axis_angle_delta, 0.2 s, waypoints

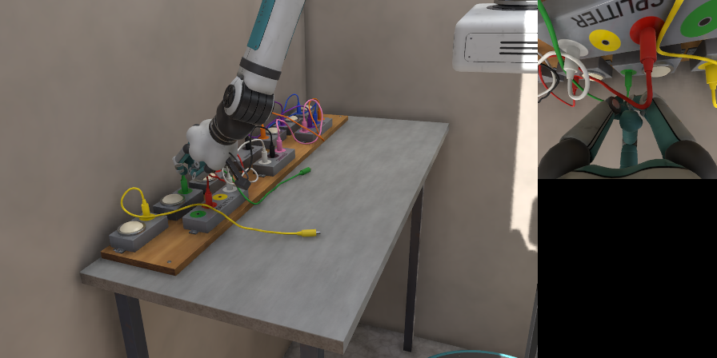R 654 262 98, 71 -24 -67, 70 41 59, 23, tips 0 21 116, -5 3 132, 8 11 147, 15 -17 85, -14 -4 146. Base. Camera 78 1074 473, 41 -83 -38, -91 -42 -5

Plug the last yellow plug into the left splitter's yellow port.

position: -3.8 1.0 2.1; rotation: -0.90 0.40 0.18 11.8; gripper: 2.3; thumb: 0.0 0.2 -0.2; index: -0.7 0.0 -0.8; middle: 0.0 0.0 0.0; ring: -0.3 0.1 0.8; little: 0.0 0.0 -0.1
base: 0.0 0.0 0.0
